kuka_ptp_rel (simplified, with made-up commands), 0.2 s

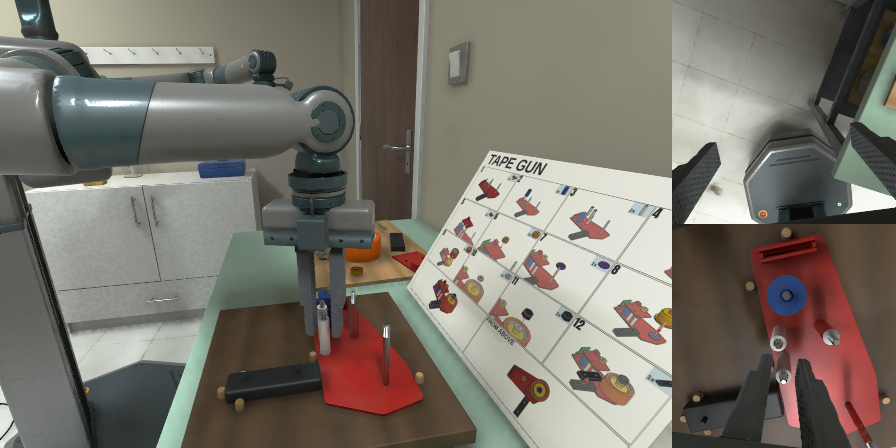R joints 112 111 -113 96 -98 89 -56, 279 -764 70, 0 0 -100, 68 -73 0, 23. L joints 97 14 -85 92 -83 96 -101, 590 -12 240, 0 0 -100, 0 -100 0, 128. Torso joints 687. Base. Camera 57 -1098 334, 57 77 -30, 80 -60 -3

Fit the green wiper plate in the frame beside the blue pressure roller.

R: PTP_REL {A1 0.59, A2 0.11, A3 2.83, A4 0.66, A5 0.14, A6 3.44, A7 0.15}
L: PTP_REL {A1 0.06, A2 0.00, A3 0.04, A4 -0.03, A5 0.06, A6 0.05, A7 -0.01}
SET_torso({t1 -0.8})
